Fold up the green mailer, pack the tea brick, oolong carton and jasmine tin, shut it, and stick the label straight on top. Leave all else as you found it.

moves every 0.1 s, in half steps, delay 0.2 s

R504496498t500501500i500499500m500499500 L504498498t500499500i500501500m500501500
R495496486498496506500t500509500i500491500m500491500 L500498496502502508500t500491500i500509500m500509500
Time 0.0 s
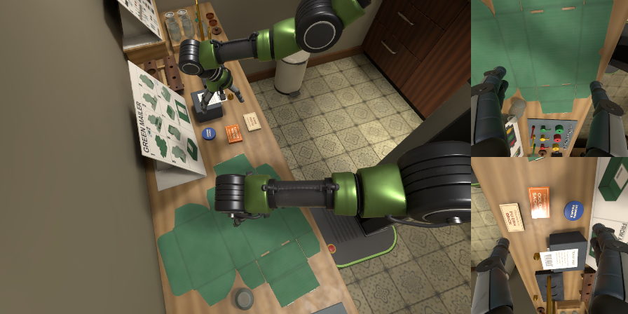C561 R480671400500600500404500472126t500425646i512574647m488574647e545588388 L509673298500600500596500527126t500575645i512426647m488426647e573585284

R482496465495492516500t500512500i500488500m500488500 L494498492507506520500t500488500i500512500m500512500
R467492430490482533500t500511499i500489499m500489499 L491496484514514535500t500489500i500511500m500511500
R453484390486474547500t500510499i500490499m500490499 L493490474520522551500t500489500i500511500m500511500
R449476360481466553500t500511500i500489500m500489500 L504478462523528563500t500489500i500511500m500511500
R454470340479462553500t500512500i500488500m500488500 L520464449521534567500t500489500i500511500m500511500
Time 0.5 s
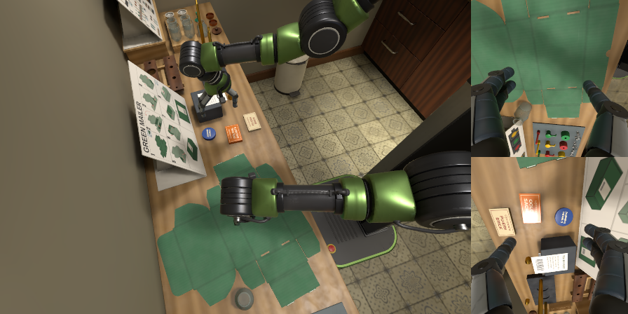C561 R474670391486599495408485465102t500439645i512559647m488559647e551592385 L507673296484598507597514522103t500561646i512441647m488441647e583593281

R466470333476462549500t500512500i500488500m500488500 L541456434515540567500t500489500i500511500m500511500
R476472329476462543500t500512500i500488500m500488500 L564450421509544566500t500489500i500511500m500511500
R490476328476462537500t500512500i500488500m500488500 L588454408503544562500t500489500i500511500m500511500
R502482326476460533500t500512500i500488500m500488500 L607460397499542554500t500489500i500511500m500511500
R518488325475460527500t500512500i500488500m500488500 L623474388492536544500t500489500i500512500m500512500
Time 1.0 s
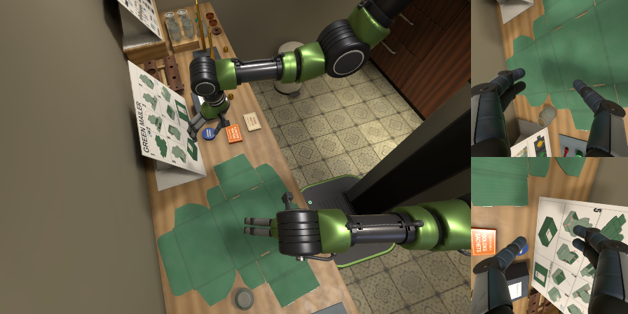C561 R466664356459587473430451448066t500458645i512541647m488541647e562599376 L514664283447580528583555500069t500543646i512458647m488458647e616608275

R528494326475460523500t500503500i500498500m500498500 L633488383490530537500t500488500i500512500m500512500
R538502328475462519500t500511498i500492499m500492499 L637502383487522527500t500488500i500512500m500512500
R546508332477464515500t500502500i500499500m500499500 L639512383485516519500t500491500
R549510347481468511500t500510498i500492499m500492499 L635522385485510513500t500493498i500506499m500506499
R546510374482472509500t500499500i500500501m500500501 L633528385484504509500t500496500i500504500m500504500
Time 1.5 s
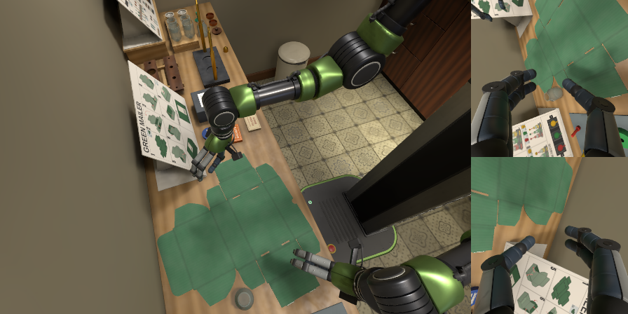C561 R471663320457573447455432442041t500472645i512530646m488530646e568601369 L540661259435567536564574480035t500526646i512474647m488474647e643610280

R534508414488480505500t500507499i500494499m500494499 L611526403486502505500t500494498i500505499m500505499
R520504453t500497501i500501500m500501500 L585522428490500502500t500486496i500510497m500510497
L552514457492498500500t500497499i500503499m500503499
R504500496498498500500 L527508479496498500500t500493498i500506498m500506498
Lt500507503i500497502m500497502
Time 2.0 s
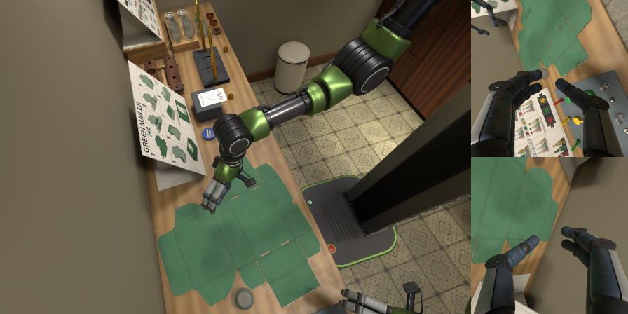C561 R477665302462567437465426442037t500473645i512527646m488527646e569601365 L561666241433566532560575472014t500514643i512483645m488483645e649609289

hold
hold
hold
Li500499500m500499500
hold
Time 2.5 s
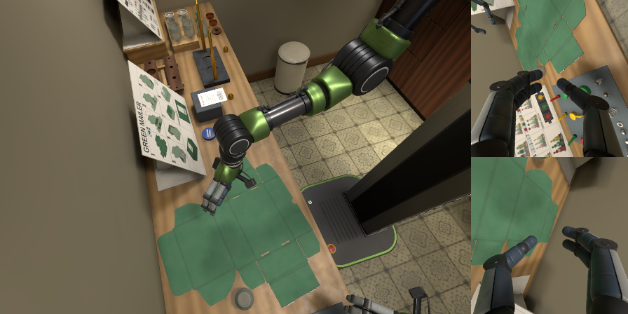C561 R477665302462567436466426443039t500471645i512528646m488528646e569601365 L562666239432567531561574472024t500521646i512480647m488480647e649609289

R502498504 L502498502
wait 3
B500499500
B500490499
R502498502 B501475497
B502461495
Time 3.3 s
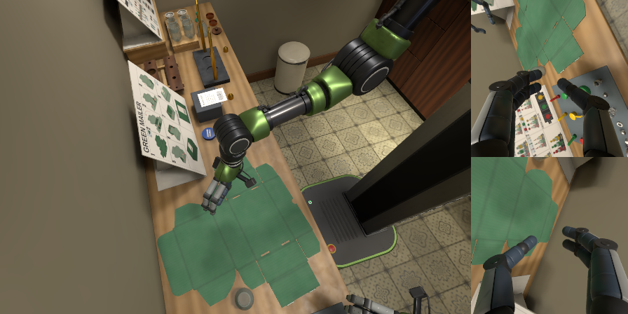C561 R477665302462567436466426442039t500471645i512528646m488528646e569601366 L562666240432567531561575472024t500521646i512480647m488480647e649609291

B502452493
B502450493
B502455494
B501467496
B501483498
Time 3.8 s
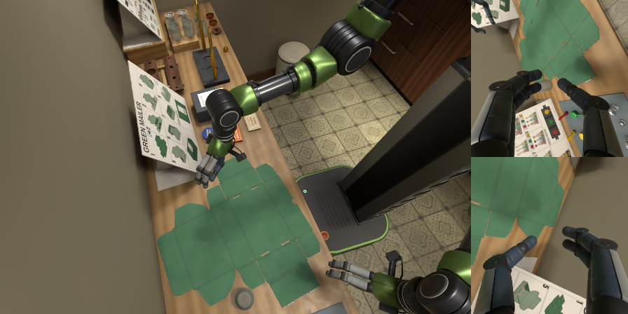C561 R469665329461567437464425444039t500471645i512528646m488528646e562601390 L553666264433567533560574470024t500521646i512480647m488480647e640609313

hold
hold
hold
hold
hold
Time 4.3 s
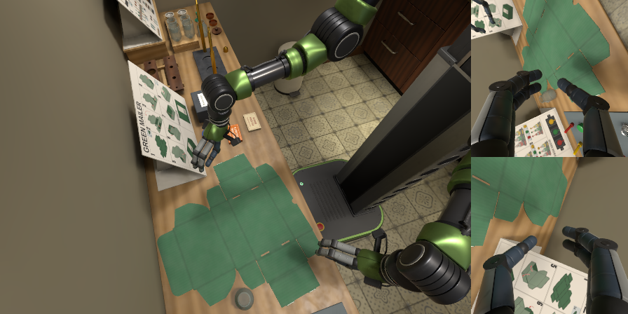C561 R468664333460567437464426443039t500471645i512528646m488528646e561601394 L551666268433566533560575471024t500521646i512480647m488480647e639609317

hold
hold
hold
hold
hold
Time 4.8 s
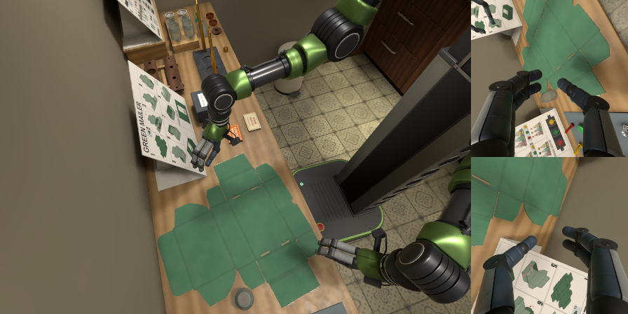C561 R467665335460567437464426444039t500471645i512528646m488528646e561601395 L551666270433567533560574470024t500521646i512480647m488480647e639609317

hold
hold
hold
R502504502e498504500 L502504502e500506498
R502518500e498518500 L502518500e500520498
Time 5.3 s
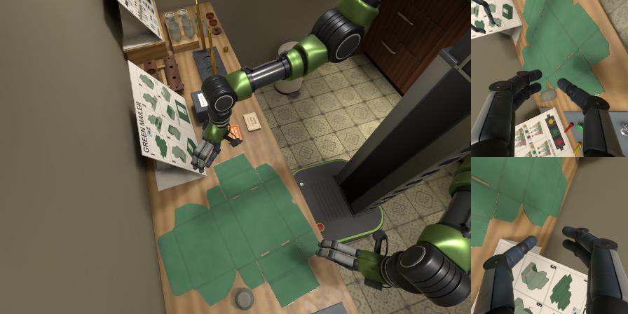C561 R467665334460567437464426443039t500471645i512528646m488528646e561601395 L551666269433567533560574471024t500521646i512480647m488480647e639609317

R502536500e498536498 L502538500e498536498
R502554500e496546498 L502554500e498550498
R502562502e496552498 L502564502e498554498
R502562502e496552498 L502562502e498554498
R502556502e498552500 L502556502e500554498
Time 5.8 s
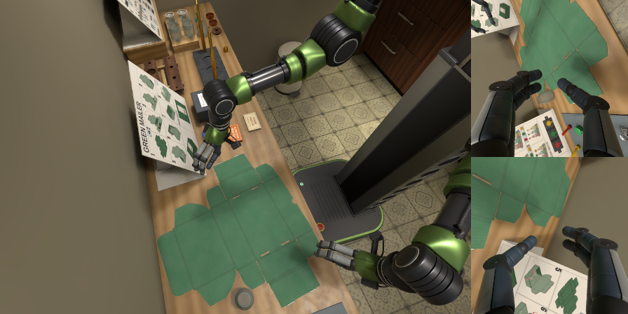C561 R468671334460567437464426443039t500471645i512528646m488528646e561608394 L551673269433567533560574471024t500521646i512480647m488480647e639616317

R502552502e498552500 L502552502e500554498
R502546502e498552500 L502548502e500554498
R502536502e500552500 L502536502e500552500
L500520500
hold
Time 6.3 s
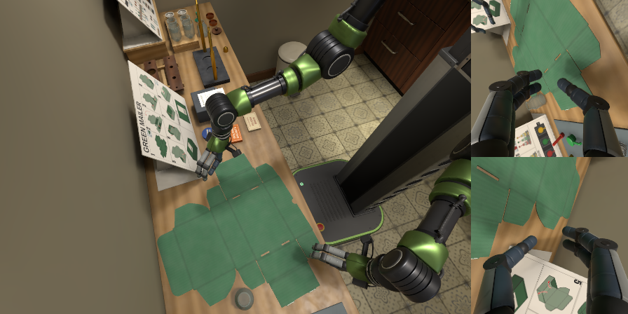C561 R468683334460567437464426443039t500471645i512528646m488528646e561619395 L551684269433567533560574471024t500521646i512480647m488480647e639627317

hold
L502500502
hold
hold
R502520500 L504520502
R504542500 L506542500
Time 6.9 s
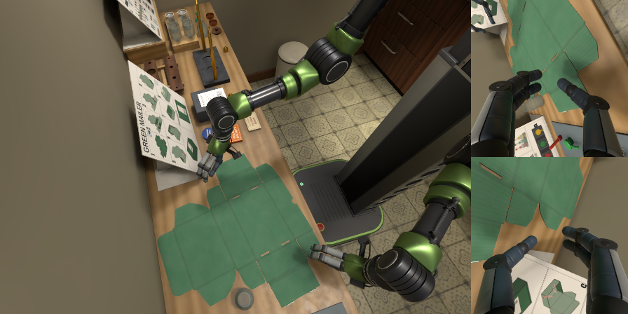C561 R468685334460567437464426443039t500471645i512528646m488528646e561621395 L551686269433567533560574471024t500521646i512480647m488480647e639629317

R506568500 L508566500
R508578500 L508578500
R506574500 L506576502
R506562500 L504564502500500498500
R510540500 L496540502
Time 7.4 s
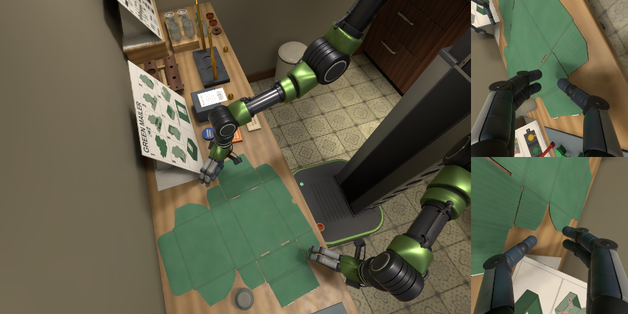C561 R468697334461567437464426444039t500471645i512528646m488528646e559620393 L552698269433567533560575471024t500521646i512480647m488480647e638629316

R516522501 L490522502
R522510503 L488508503500502500500
R526502507500502500500 L492504504
R533500516500504500500 L500502508500504500500t500501500
R539500526500506500500t500498501 L511500512500506500500t500502500
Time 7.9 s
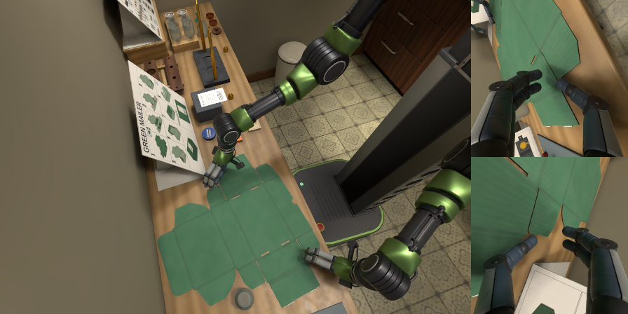C561 R471702334460567437464426444038t500473645i512528646m488528646e560620393 L550704270434567534560574470023t500520645i512480647m488480647e636630314

R546502536500508500500t500497501 L519500515502508500500
R552502540500510500500 L525500519502510500500
R554502543500510500500t500496501 L529500521502510500500
R554500543500510500500t500495501 L529500521502510500500t500503501
R554502543500510500500 L529500519502510500500
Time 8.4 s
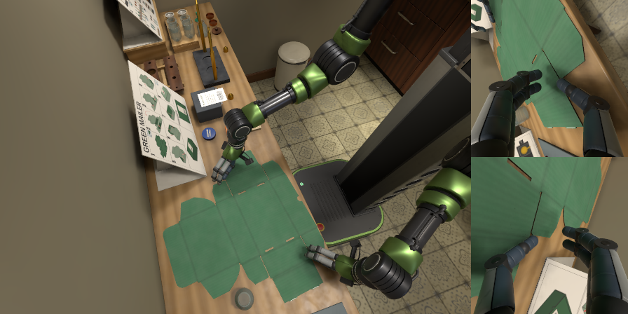C561 R479702341457567440461426445037t500473645i512528646m488528646e572626399 L553704272436567538559574467023t500520645i512480647m488480647e637629316

R554502541498510500500t500495501 L527500519500510500500
R552502540498510500500t500494501 L525502517500510498500t500503501
R548502538498508498500 L525500517502510498500
R533500528500506498500 L521498511
R517494519500504500500t500494501 L518492507502506500500
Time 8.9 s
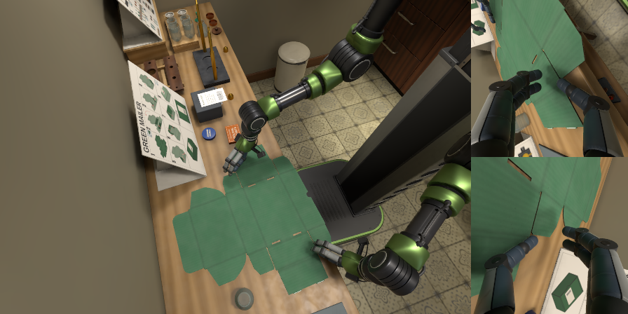C561 R490702349453567443458426448038t500472645i512528646m488528646e585629405 L559704275439567543557574464023t500520645i512480647m488480647e639629318

R502478510 L514476503t500503501
R494460506t500494500 L514458499
R498448502t500498500 L506448504502502500500t500499500
R514448499498502502500t500503499 L494448510502506498500
R548462490496502502500 L466462534500518500500
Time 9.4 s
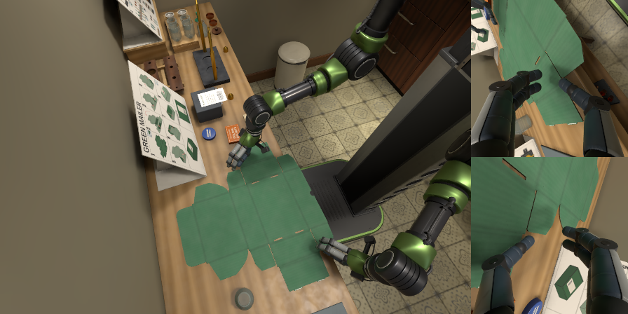C561 R491697351452567444457426449044t500466646i512528646m488528646e588630407 L562699276441567545556574463026t500523646i512480647m488480647e641628321

R585478480494502504500t500503500 L439478557498530500500
R617490470492504506500t500502500 L414492578498540502500
R635496467490504508500 L402496593498546502500
R642496465488504511500 L395496599498550502500
R645496467488504511500 L393496603498550502500
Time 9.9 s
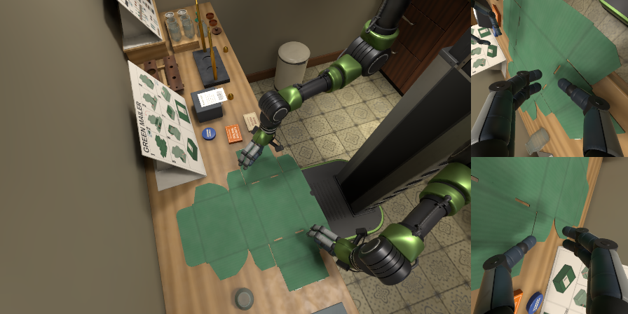C561 R508692347448564443458423452040t500471646i512528646m488528646e603630414 L549694288451568555547573451025t500522646i512480647m488480647e639629313

R646496465488504511500 L391496603498552500500
R646498465488504509500 L393496601498550500500
R646498465488504509500 L400496593498546500500
R647498467488502509500 L414496580498540502500
R646496465488502509500 L443496555498528502500
